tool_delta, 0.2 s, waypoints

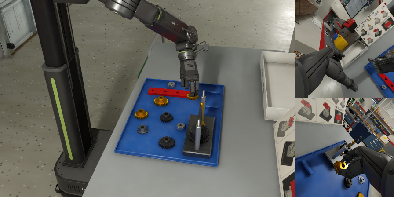R 137 689 1006, 1 100 -4, 8 -4 -100, 17, tips 13 25 104, 20 55 105, 5 55 105, -9 36 47, -18 35 43. L 122 311 1202, 0 100 0, -98 0 22, 81, tips 13 10 103, 18 -89 104, 3 -90 105, -11 -90 102, -24 -88 86. Base. Camera 797, -2 58 82, 100 4 0

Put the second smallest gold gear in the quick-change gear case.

R482551468500499509485t501513496i499492498m500495498r500500500l500499500 L500500500 B500500500
